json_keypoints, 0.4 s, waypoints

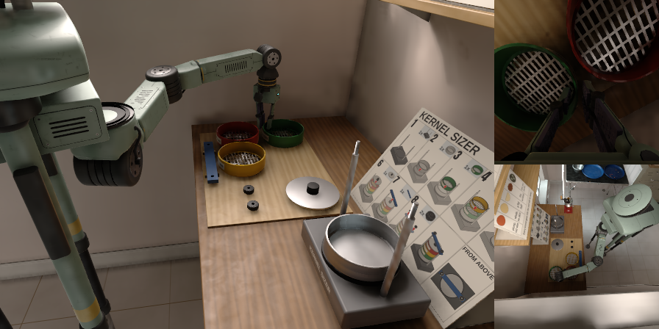R 801 281 56, 0 0 -100, -55 83 0, 20. Base. Camera 176 -667 593, 42 73 -54, 87 -50 1
{"arm": {"points": [801.0, 280.7, 175.6, 811.9, 264.5, 55.5, 789.8, 297.7, 55.7]}, "base": [0.0, 0.0, 0.000]}

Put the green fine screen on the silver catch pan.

{"arm": {"points": [800.8, 280.6, 166.8, 811.9, 264.3, 46.8, 789.8, 297.6, 46.8]}, "base": [-0.1, 0.1, 0.000]}
